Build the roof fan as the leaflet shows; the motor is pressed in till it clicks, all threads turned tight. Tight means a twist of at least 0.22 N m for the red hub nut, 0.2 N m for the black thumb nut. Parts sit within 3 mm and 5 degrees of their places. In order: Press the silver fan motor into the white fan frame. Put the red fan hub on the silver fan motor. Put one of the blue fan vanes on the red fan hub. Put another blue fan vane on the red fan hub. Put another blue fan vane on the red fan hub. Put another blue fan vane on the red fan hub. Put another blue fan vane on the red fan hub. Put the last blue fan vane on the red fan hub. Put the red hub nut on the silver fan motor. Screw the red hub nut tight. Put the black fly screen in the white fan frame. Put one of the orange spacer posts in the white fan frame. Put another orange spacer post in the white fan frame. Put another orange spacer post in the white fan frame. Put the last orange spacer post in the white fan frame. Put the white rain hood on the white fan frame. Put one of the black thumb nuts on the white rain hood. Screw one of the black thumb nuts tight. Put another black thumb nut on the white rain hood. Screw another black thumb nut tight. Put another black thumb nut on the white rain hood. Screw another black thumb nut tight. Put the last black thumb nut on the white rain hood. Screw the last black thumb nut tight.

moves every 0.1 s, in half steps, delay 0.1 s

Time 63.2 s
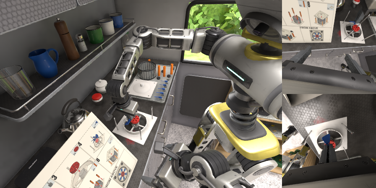C541 R473632360509598518411500545003e494558415 L498622303448577538559500581110e563570220

hold
R507510511498500502500
R512520523496500502500
R510524521496500502500
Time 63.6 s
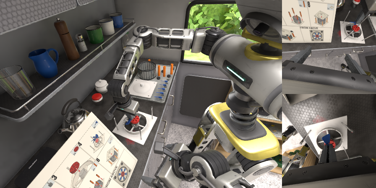C541 R474633362508598518411500545003e494558416 L498622303448577538559500581110e563570220

R505524510
R502520502
R500516500
R500514500
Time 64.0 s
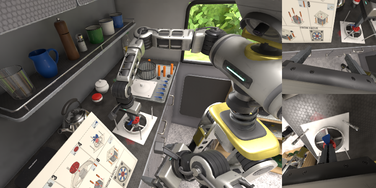C541 R475638364508598516411500545003e495561419 L498622303448577538559500581110e563570220

R500514500
R500510500
hold
hold
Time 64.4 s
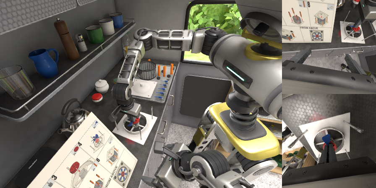C541 R475640364508598516411500545003e495562419 L498621303448577538559500581110e563570220

R500500500500500500510
hold
hold
hold
R500490500
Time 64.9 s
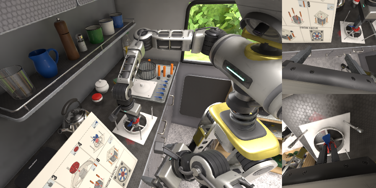C541 R475640364508598517411500545013e495562419 L498622303448577538559500581110e563570220

R500472498
R507462511500506500509
R519464539500518498500e515474541
R534478565502530498500
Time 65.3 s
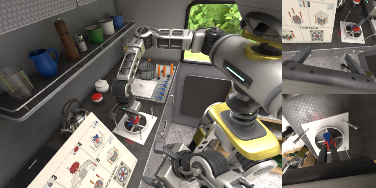C541 R476635365508598516411500546015e495560421 L498622303448577538559500581110e563570220

R545494585502538498500
R550506592502542498500
R550508594502544498500
R552510592504544498500
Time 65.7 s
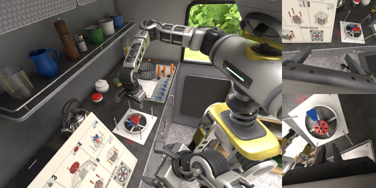C541 R485633382513598514427500568022e503558438 L498621303448577538559500581110e563570220

R552510592504542496500
R550508592502542496500
R550508592502542498500
R550508592502542498500
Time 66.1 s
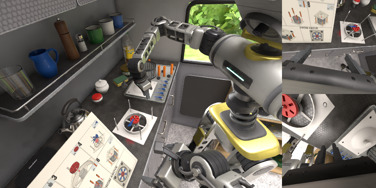C541 R495635402519598510453500588022e519560457 L498622303448577538559500581110e563570220

R550508592502544496500
R550508592502544496500
R550508592502542496500
R550508590500542496500
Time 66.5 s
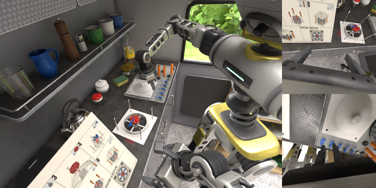C541 R506637423524597504484500599022e543564469 L498622303448577538559500581110e563570220

R550508590500542498500e609522511
R547508586502540498500e599522504
R543508579500538496500e580516497
R534506567500532496500e560510495
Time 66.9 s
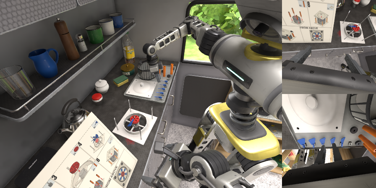C541 R517639442526597496515500599022e566568473 L498622303448577538559500581110e563570220

R524504548500522498500
R514504529502512500500
R507506511502506500500
R500506502
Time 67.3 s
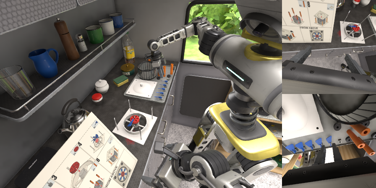C541 R522640454526596491533500594022e577569472 L498622303448577538559500581110e563570220

hold
R500502500
hold
hold
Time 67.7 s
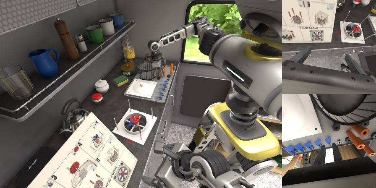C541 R522641454526596491534500594022e576569472 L498621303448577538559500581110e563570220

hold
R514512495500500500494
R527524490
R529528490
R523526492
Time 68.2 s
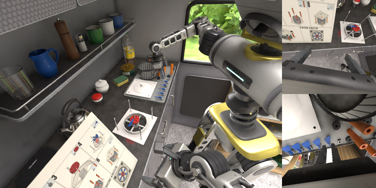C541 R525643453526596491534500594016e578569472 L498622303448577538559500581110e563570220

R517524493
R512522495
hold
R502504500
